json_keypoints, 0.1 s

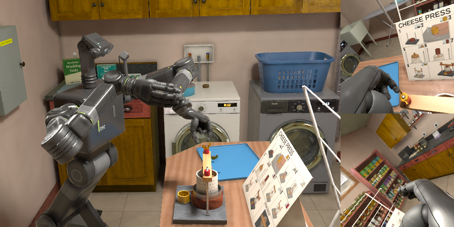R 475 -162 524, 80 57 -16, 59 -81 4, 96, tips 15 -12 123, 21 106 124, 4 106 125, -13 107 122, -28 104 102. L 487 68 254, 18 -13 -97, -62 -79 -1, 22, tips 15 -21 124, 15 -71 125, 6 -43 74, -10 -40 66, -22 -39 59. Base. Camera 1035 -1310 874, -42 85 -32, 90 44 -3
{"right": {"points": [378.9, -230.9, 542.8, 441.3, -115.0, 522.1, 509.3, -208.9, 526.3], "thumb": [15.0, -12.0, 123.1], "index": [21.1, 105.6, 124.2], "middle": [4.0, 106.3, 125.3], "ring": [-12.5, 106.7, 121.6], "little": [-28.2, 104.3, 102.2]}, "left": {"points": [465.4, 83.3, 370.7, 474.4, 51.6, 253.4, 500.1, 84.3, 253.9], "thumb": [15.3, -20.7, 124.2], "index": [15.2, -71.4, 125.3], "middle": [5.9, -43.3, 74.0], "ring": [-9.9, -39.8, 66.1], "little": [-21.5, -38.9, 59.4]}, "base": [0.0, 0.0, 0.000]}

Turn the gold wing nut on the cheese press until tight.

{"right": {"points": [379.0, -230.7, 542.8, 441.5, -114.9, 522.0, 509.4, -208.8, 526.4]}, "left": {"points": [473.0, 86.2, 371.0, 475.7, 57.3, 253.1, 504.0, 82.3, 253.6], "thumb": [15.3, -23.1, 124.2], "index": [15.0, -69.7, 125.3], "middle": [5.9, -43.4, 74.2], "little": [-21.3, -38.9, 59.5]}}
